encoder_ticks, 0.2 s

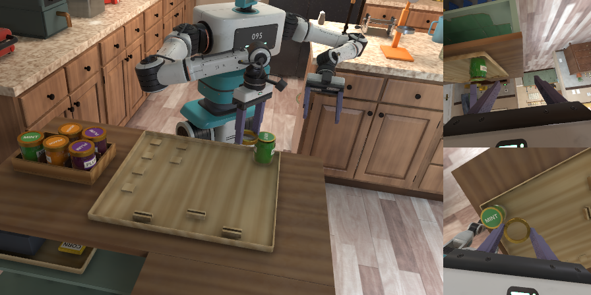R joints 86 52 -71 111 93 -105 -131, 421 -236 1026, 0 -1 -100, 18 -98 1, 70. L joints 72 57 -81 133 38 -41 47, 477 36 1049, 60 -65 -47, 73 68 0, 95. Torso joints 390. Base. Camera 1176 -938 1636, -66 52 -54, 58 81 8
3022,2637,1235,3313,3102,848,558,70,2867,2691,1131,3567,2486,1579,2586,95,390,0,0,2048

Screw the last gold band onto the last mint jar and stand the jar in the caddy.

3110,2552,1176,3285,3156,869,414,61,2872,2692,1132,3569,2492,1576,2585,95,388,0,0,2048
